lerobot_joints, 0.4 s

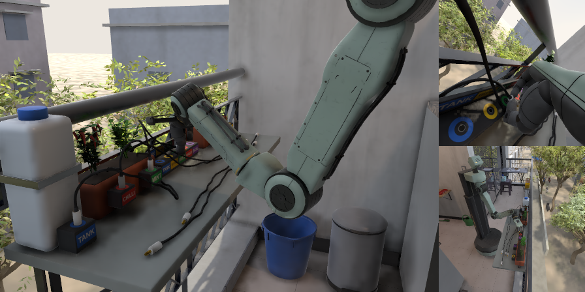R joints -7 15 109 -33 -81 31, 683 -42 46, 22 -20 -96, 80 -52 29, 2, tips 21 40 129, 24 70 131, 8 52 90, -14 48 80. Torso joints 536. Base. Camera -155 613 371, 68 -68 -28, -70 -71 0
{"j1.pos": -6.6, "j2.pos": 15.2, "j3.pos": 109.2, "j4.pos": -33.5, "j5.pos": -80.6, "j6.pos": 31.4, "grip.pos": 1, "thumb_x.pos": 21.5, "thumb_y.pos": 40.5, "thumb_z.pos": 129.1, "index_x.pos": 24.3, "index_y.pos": 69.8, "index_z.pos": 130.9, "middle_x.pos": 8.0, "middle_y.pos": 52.5, "middle_z.pos": 89.8, "ring_x.pos": -13.5, "ring_y.pos": 48.4, "ring_z.pos": 80.1, "t1.pos": 536.4, "forward.pos": 0.0, "left.pos": 0.0, "turn_left.pos": 0.0}

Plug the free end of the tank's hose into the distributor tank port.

{"j1.pos": -6.6, "j2.pos": 15.2, "j3.pos": 109.0, "j4.pos": -33.7, "j5.pos": -80.5, "j6.pos": 31.6, "grip.pos": 0, "thumb_x.pos": 24.7, "thumb_y.pos": 58.9, "thumb_z.pos": 119.2, "index_x.pos": 27.8, "index_y.pos": 51.7, "index_z.pos": 120.6, "middle_x.pos": 8.0, "middle_y.pos": 52.3, "middle_z.pos": 83.2, "ring_x.pos": -13.5, "ring_y.pos": 48.5, "ring_z.pos": 73.5, "t1.pos": 536.3, "forward.pos": 0.0, "left.pos": 0.0, "turn_left.pos": 0.0}
